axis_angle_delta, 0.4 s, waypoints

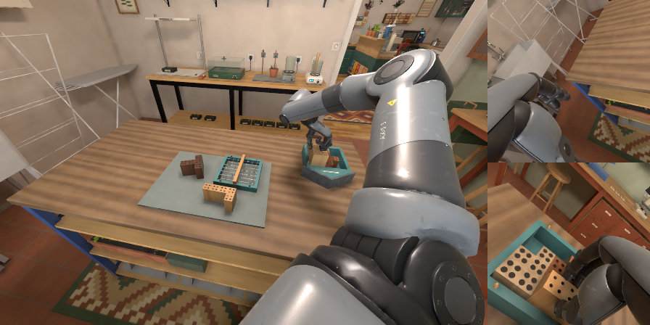R 360 -686 115, -1 0 -100, -79 -62 1, 23, tips 17 29 123, 25 68 124, 6 68 124, -14 43 56. L 535 283 307, 0 0 -100, -100 0 0, 96, tips 17 13 122, 29 -106 123, 6 -107 125, -18 -107 121. Base. Head -42 40. Camera 113 -36 540, 56 -52 -64, -67 -74 1

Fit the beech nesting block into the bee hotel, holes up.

right position: 0.0 0.1 -1.4; rotation: 0.42 -0.88 0.22 0.5; gripper: 0.8; thumb: 0.3 2.5 -0.9; index: -0.1 -1.4 -0.4; middle: 0.0 -1.3 -0.5; ring: 0.0 0.0 0.0
left position: 0.0 0.0 0.0
base: 0.0 0.0 0.0
head: 0.1 0.0
